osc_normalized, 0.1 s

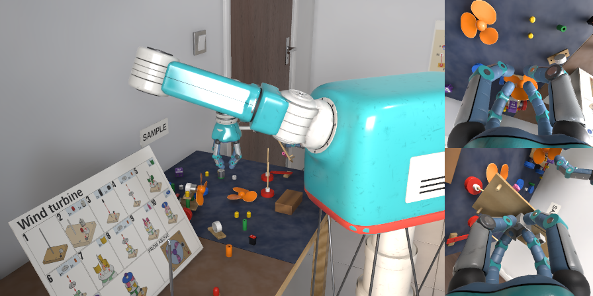R 366 118 191, 34 74 -59, 68 24 69, 15, tips 0 -13 122, 17 0 123, 0 14 122, -20 0 122. L 336 322 159, 1 0 -100, -89 -45 -1, 23, tips 0 18 123, 18 0 123, 0 -18 123, -18 0 123. Base. Camera -802 737 689, 88 -31 -37, -34 -94 -1

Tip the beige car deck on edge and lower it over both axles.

[0.027, -0.004, 0.000, 0.085, 0.072, -0.057, 1.00, 0.000, 0.000, 0.000, 0.000, 0.000, 0.000, 0.000, 0.000, 0.000, 0.000, 0.000, 0.000, 0.000, 0.000, 0.000, 0.000, 0.000, 0.000, 0.64, 0.000, 0.000, 0.000, 0.000, 0.000, 0.000, 0.000, 0.000, 0.000, 0.000, 0.000, 0.000, 0.000, 0.000, 0.000]
